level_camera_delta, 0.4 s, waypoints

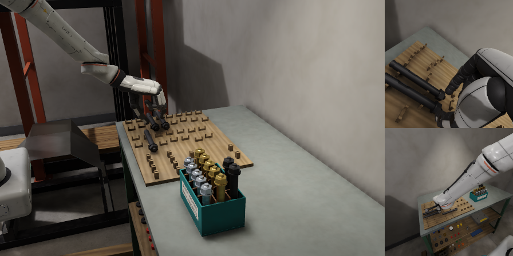R -155 479 1223, 21 98 7, 93 -22 31, 22, tips 21 36 177, 21 97 178, 9 61 105, -14 57 94, -30 55 84. Base. Camera 553, -1 40 92, 100 3 0

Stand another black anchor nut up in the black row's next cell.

R500514500499500499493t500506499i501492498m500501498r500499498l500500499 B500500500
